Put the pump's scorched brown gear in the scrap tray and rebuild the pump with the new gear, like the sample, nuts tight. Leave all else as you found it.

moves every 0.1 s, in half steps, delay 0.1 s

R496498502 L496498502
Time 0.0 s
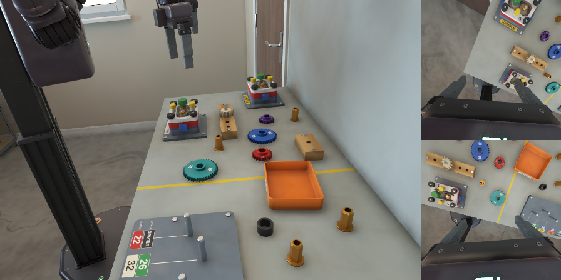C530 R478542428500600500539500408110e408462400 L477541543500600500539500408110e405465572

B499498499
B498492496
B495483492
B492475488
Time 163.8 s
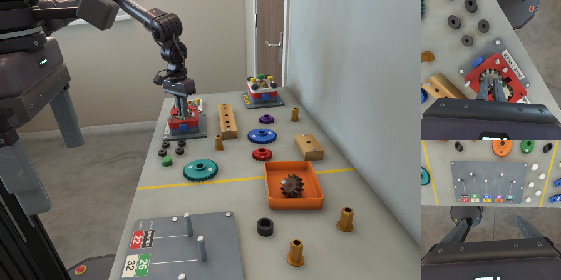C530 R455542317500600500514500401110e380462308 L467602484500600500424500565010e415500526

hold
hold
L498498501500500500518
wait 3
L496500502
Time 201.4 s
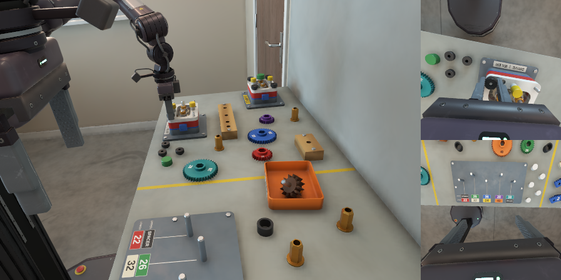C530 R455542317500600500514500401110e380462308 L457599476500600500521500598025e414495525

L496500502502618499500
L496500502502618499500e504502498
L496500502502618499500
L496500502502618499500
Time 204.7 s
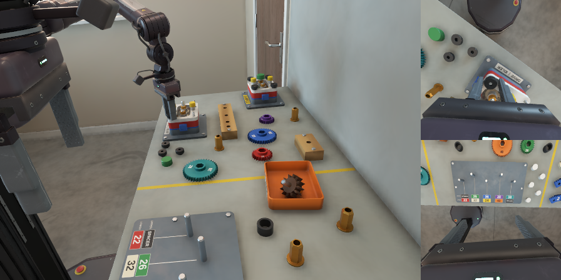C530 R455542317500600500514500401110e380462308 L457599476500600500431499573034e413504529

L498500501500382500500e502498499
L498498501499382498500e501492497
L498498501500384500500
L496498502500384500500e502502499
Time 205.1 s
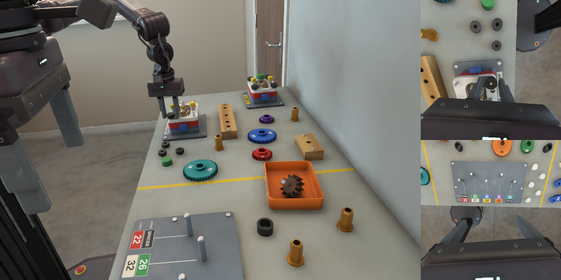C530 R455542317500600500514500401110e380463308 L457599476500600500400500492034e413504529

L496500502500382500500e503494496
L498498501500382500500
L497498499500382500500e501508502
L498500501500382500500e504496495
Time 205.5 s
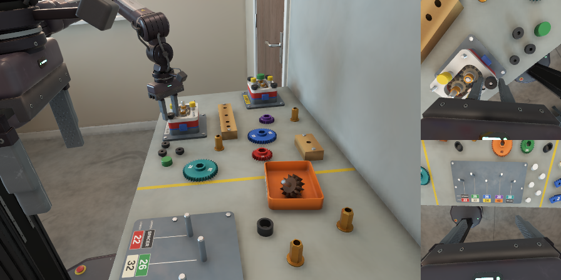C530 R455542317500600500514500401110e380463308 L457599476500600500454500411034e413504529

L498500501500390500476
L498498501499432498500
hold
L496498502500498500500
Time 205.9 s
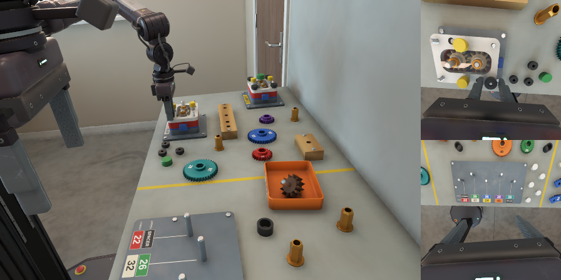C530 R455542317500600500514500401110e380462308 L457599476501600500505500400034e413505530

hold
hold
L496500502500508500500
L496500502500550500500e505488493
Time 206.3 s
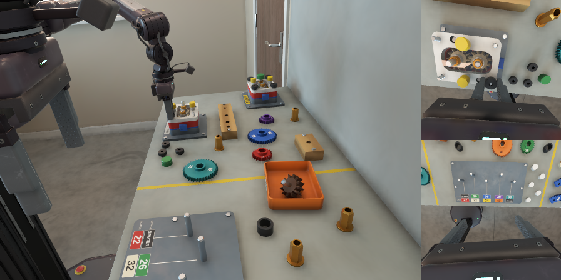C530 R455542317500600500514500401110e380462308 L457599476500600500504500400025e413505530

L496500502500594500500
L496500502500614500500
L496500502500618500500e504482491
L496500502500618500500
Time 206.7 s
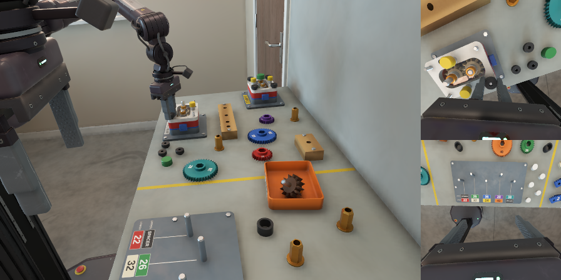C530 R455542317500600500514500401110e380462308 L457599476500600499439500421025e413501528

L496500502502618499500
L496500502502616499500e509484486
L496500502502616499500
L496500502502618499500e508478485
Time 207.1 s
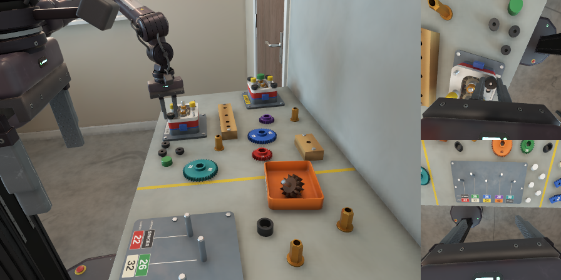C530 R455542317500600500514500401110e380462308 L457599476500600500400500498025e414497527

L496500502500618500500
L496500502500618500500e504500495
L496500502500618500500
L496500502500618500500e504504498
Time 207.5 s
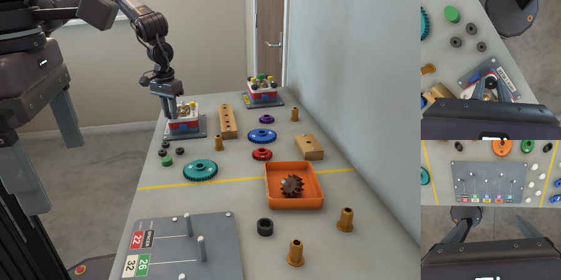C530 R455542317500600500514500401110e380463308 L457599476499600500437500577025e414495526

L496500502500618500500
L496500502500616500500
L498500501500618500500e503506501
L498500501500618500500
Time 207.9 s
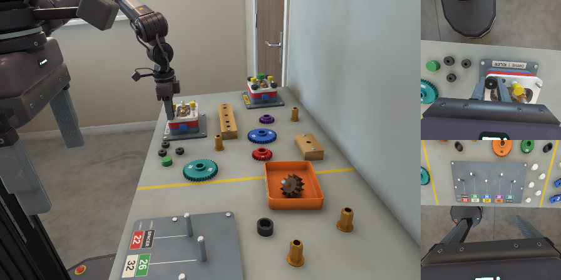C530 R455542317500600500514500401110e380463308 L457599476500600500532500595025e414495526

L498500501500618500500e503506501
L496500502500618500500
L496500502500616500500
L498500501500618500500e502502499
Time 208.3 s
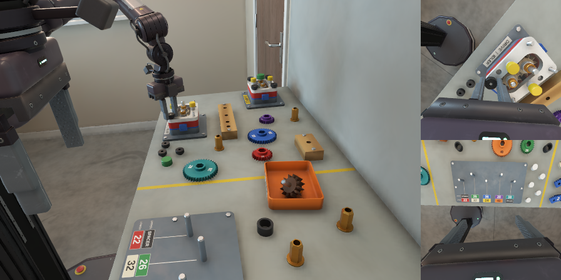C530 R455542317500600500514500401110e380462308 L457599476500600501589500545025e414495525

L498500501500620500500
L496500502500620500500
L496500502500614500500
L498500501500572500500
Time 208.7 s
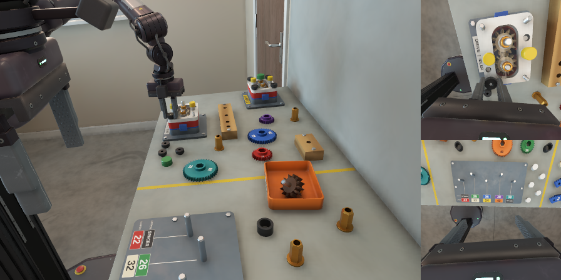C530 R455542318500600500514500401110e380463308 L457599476501600500592500460026e414493525

L496500500500528500500
hold
hold
L496500502500504500511
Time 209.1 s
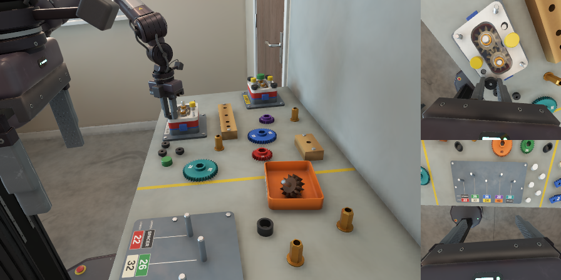C530 R455542317500600500514500401110e380463308 L457599476501600500582500442025e414493525

hold
hold
hold
hold
hold
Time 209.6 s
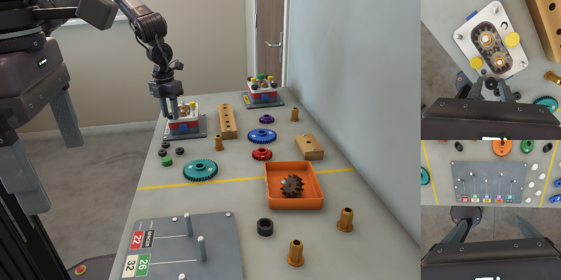C530 R455542317500600500514500401110e380463308 L457600476500600500581500441036e414493525

L500494500
L500478500
L497464499500492500500
L496462497500454500500
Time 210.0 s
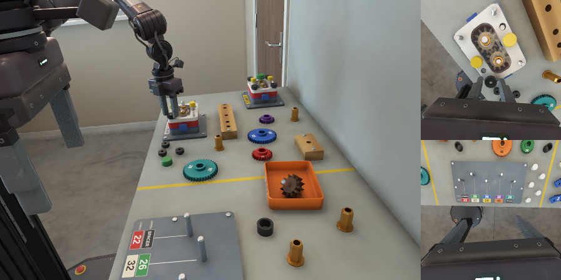C530 R455542317500600500514500401110e380463308 L457595476500600500582500443036e413491525

L494466494500412500500
L492472481500394500500
L489480467500392500503e516504487
L485492451500392500500e525506480
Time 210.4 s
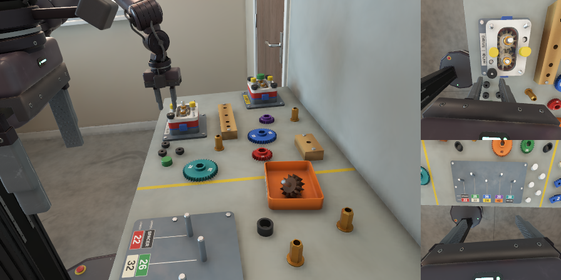C530 R455542318500600500514500401110e380462308 L456589472500600501599500513036e413492525

L483506443499390498500e531516477
L484524448499390498500e534526475
L487538457500390500500e535534477
L490544472500390500500e529540482
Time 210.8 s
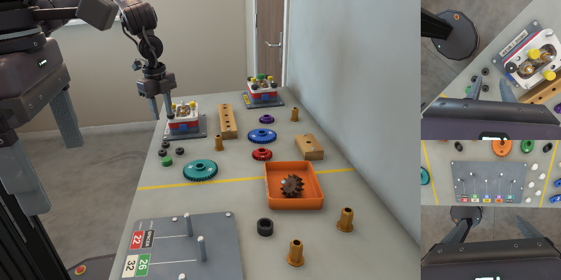C530 R455542317500600500514500401110e380462308 L453594460500600501557499582039e421497520

L493546483499390498500e519540490
L495542491499390498500
L495536496499392498500
L497530499500392500500
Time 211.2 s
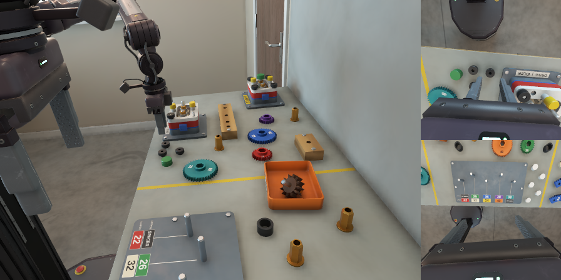C530 R455542317500600500514500401110e380463308 L452603457500600500477500597039e424506518

L496524502500398500500
L498512501499436498500
hold
L498498501500498500500
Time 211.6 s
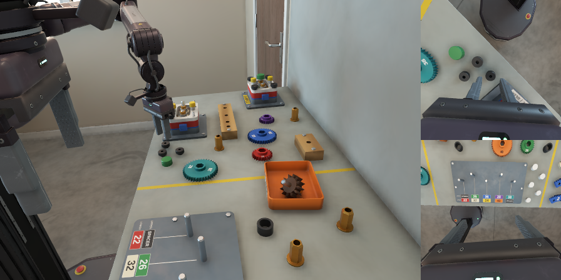C530 R455542317500600500514500401110e380463308 L452607457500600500434500575039e424511519

hold
hold
L496520502
L496540500e509516491
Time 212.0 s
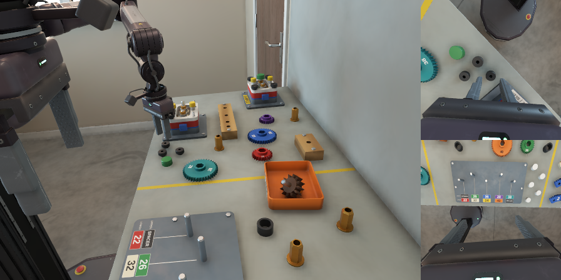C530 R455542317500600500514500401110e380463308 L452608457500600500434499575039e424512519

L496540500e510514488
L498530501
L496520502
L496512502
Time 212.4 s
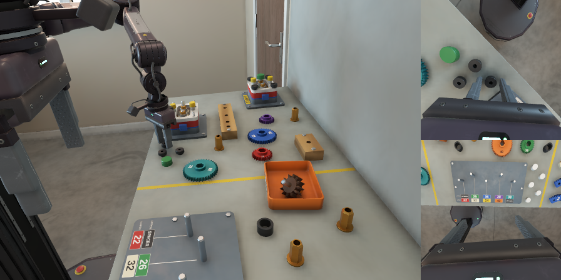C530 R455542317500600500514500401110e380462307 L452616457500600500434499575039e426514517

L499506503
hold
hold
L498498501500500500478
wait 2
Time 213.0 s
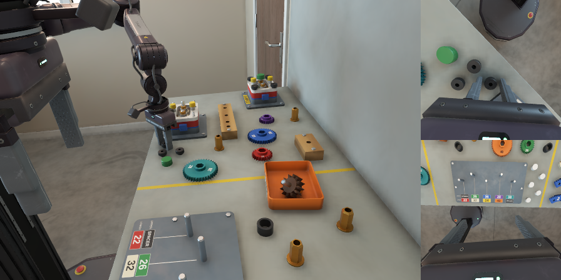C530 R455542317500600500514500401110e380462307 L452617457500600500434499575039e426515517

hold
L496500502
hold
hold
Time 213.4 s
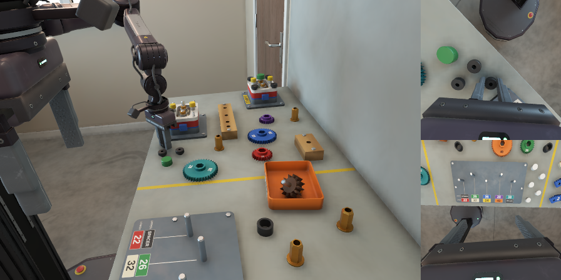C530 R455542317500600500514500401110e380462307 L452617457500600500434499575026e426515517

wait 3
L498482501
L498462501500494500500
L499446503500466500500
L498436505500434500500e492464506
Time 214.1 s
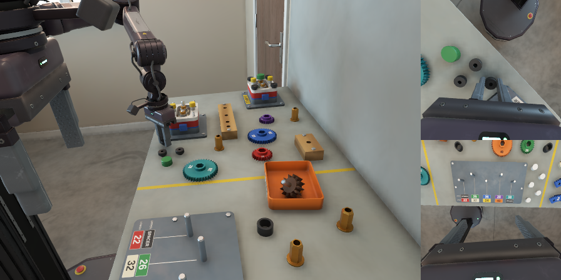C530 R455542317500600500514500401110e380462307 L452611457500600501430499571026e425512519

L503424514500416500500e488432507
L510418524500408500500e480418506
L521426543500402500500e469436519
L529442564500398500500e465456523
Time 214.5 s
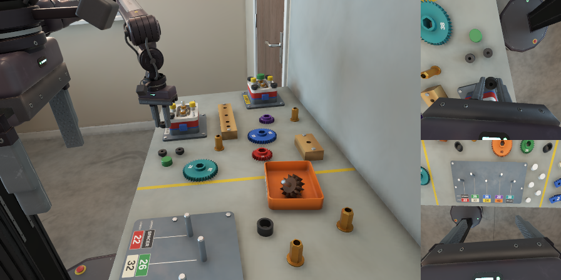C530 R455542317500600500514500401110e380462307 L454595461500600500401500514026e420497522

L536466576498394501500e466482529
L540488585500392500500e474506527
L541500587500394500500e479506520
L541500587500394500500e482498514
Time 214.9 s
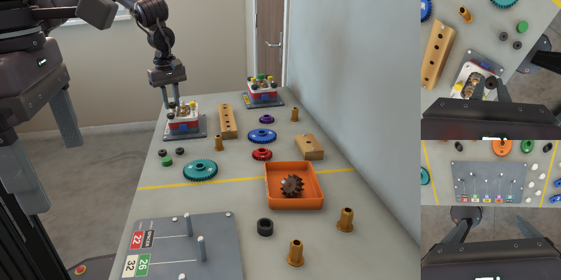C530 R455542318500600500514500401110e380462307 L463589478500600500422499438026e412496528

L540498585502394499500e488502511
L538498580502396499500
L533502571500400500500
L527508560500406500500
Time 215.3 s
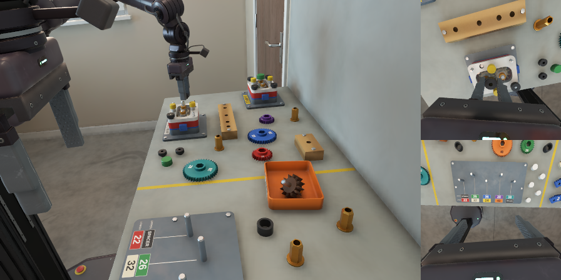C530 R455542317500600500514500401110e380462307 L472589496500600500491500400026e410498531

L518518543502412499500
L510524524502424499500e506516499
L504520512499456498500
L499514503499486498500
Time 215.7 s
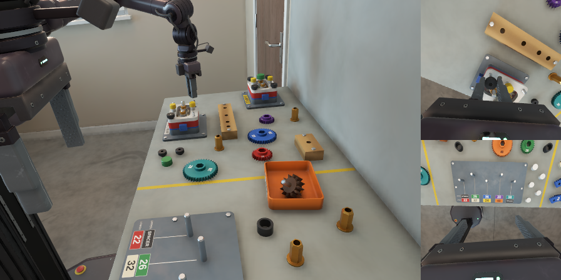C530 R455542318500600500514500401110e380462307 L476593504500600500550500413026e410502531

hold
hold
L500498500500500500500
hold
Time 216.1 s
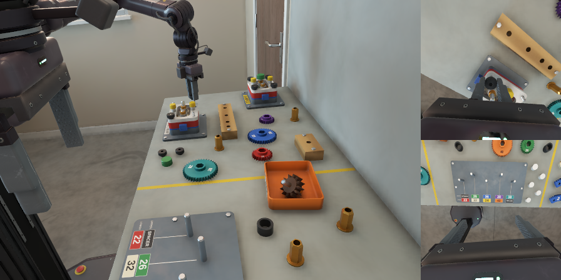C530 R455542318500600500514500401110e380462307 L476594504500600500552500415026e410502531

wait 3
L497498499
hold
L497498499
hold
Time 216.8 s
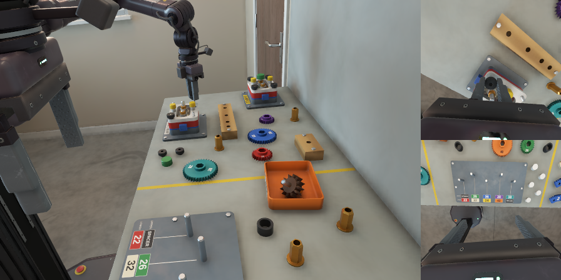C530 R455542318500600500514500401110e380462307 L476594504500600500552500415026e411502531

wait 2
L498500501
L498502501
L498506501
L497508499
L497510499
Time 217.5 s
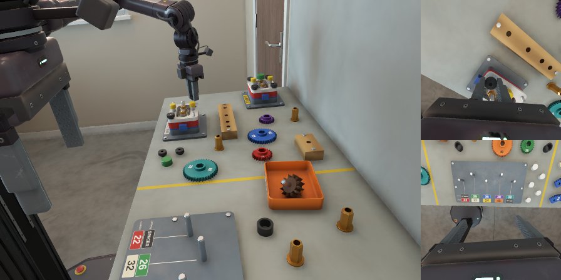C530 R455542318500600500514500401110e380462307 L476595504500600500552500415026e411503531

L497512499
L496508502
hold
hold
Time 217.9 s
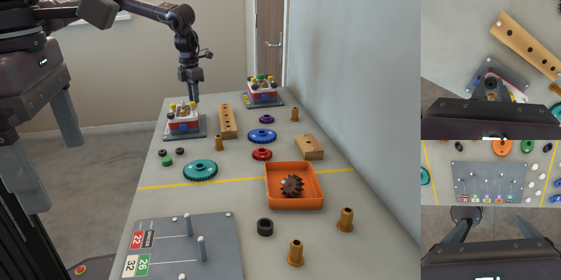C530 R455542318500600500514500401110e380462307 L476598504500600500552500415026e411504531

hold
L497502499500550500500
L497506499500600500500e509488491
L498504501500616500500
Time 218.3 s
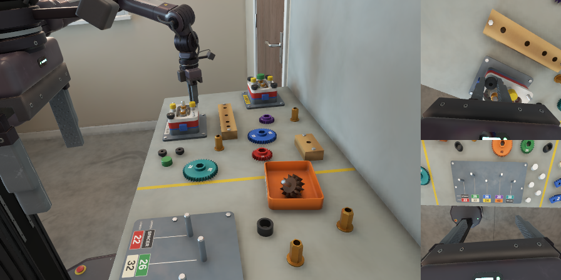C530 R455542318500600500514500401110e380462307 L476598504500600500506500400026e411502530

L497502499500616500500e508480489
L497502499500616500500
L497502499500618500500e507492492
L497502499500618500500
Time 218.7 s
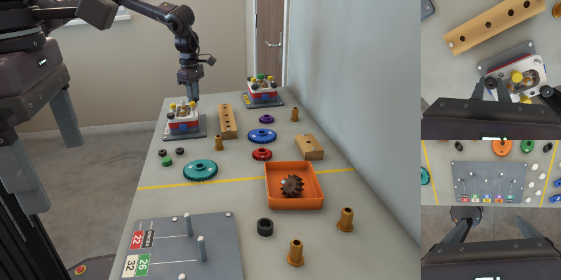C530 R455542318500600500514500401110e380462307 L476598504500600500434500425026e412499529

L497502499500618500500e504506498
L498502501500618500500
L498502501500618500500e504504498
L498502501500618500500
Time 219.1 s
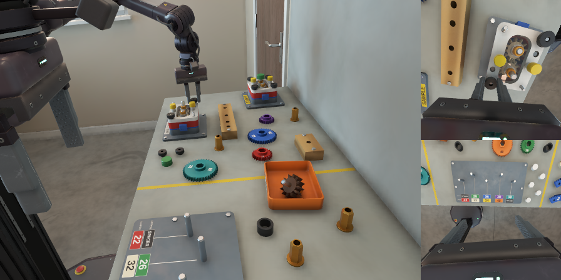C530 R455542318500600500514500401110e380462307 L476598504499600500400499505026e413499529

L498502501500616500500e504504498
L498502501500616500500
L498502501500618500500e504504498
L498502501500618500500
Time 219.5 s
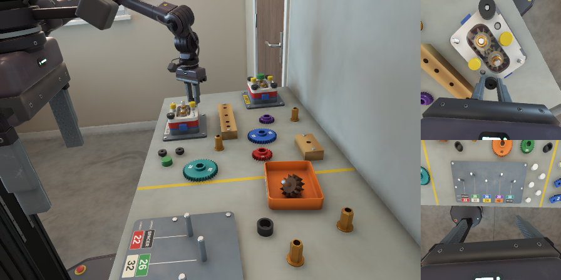C530 R455542318500600500514500401110e380462307 L476598504500600500442499581026e412499529

L498502501500618500500e501508502
L498502501500618500500
L498502501500618500500e504504498
L498502501500618500500
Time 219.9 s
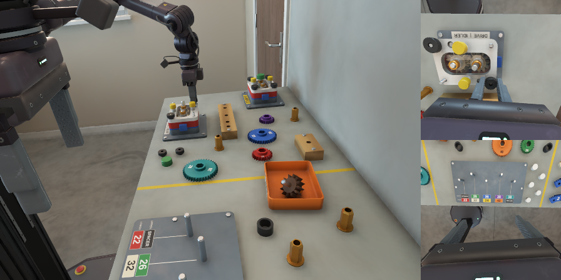C530 R455542318500600500514500401110e380462307 L476598504500600501527499596026e412499529

L498502501500618500500e504504498
L498502501500616500500
L498502501500616500500e504504498
L498502501500618500500
